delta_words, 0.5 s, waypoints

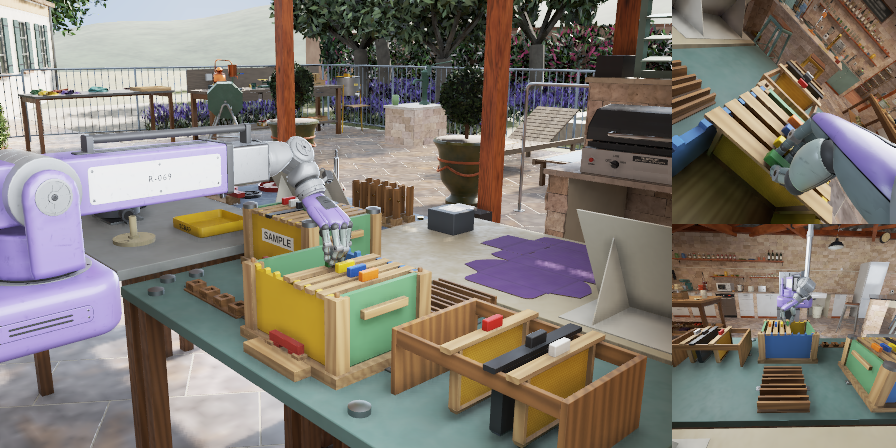R -4 424 1353, -3 100 0, 71 2 -70, 9, tips 16 36 123, 23 61 122, 4 59 123, -12 66 119, -28 67 108. Base. Camera 1398, 0 25 97, 100 0 0

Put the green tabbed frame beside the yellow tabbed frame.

R down 7 close 9t498509497i500497499m500495498r500502500l500500500 B500500500
